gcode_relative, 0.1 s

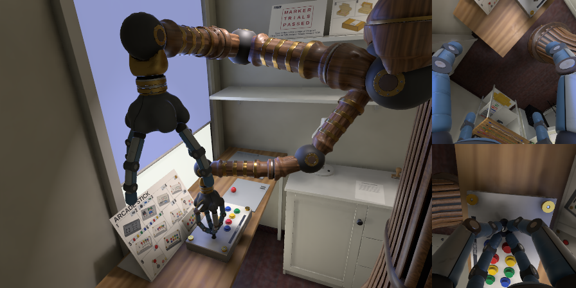R 642 131 950, -11 8 -99, 77 -63 -14, 17, tips 0 -19 179, 21 0 180, 0 18 180, -19 -1 180. L 526 488 1449, 0 0 -100, 0 -100 0, 195, tips 0 110 179, 110 0 179, 0 -110 179, -110 0 179. Base. Camera 173 873 1722, 45 -80 -39, -88 -46 -7

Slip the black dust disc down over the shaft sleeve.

T1 G91 G1 X-1.0 Y0.5 Z-0.2 A0.0 B0.0 C0.0 S2.6
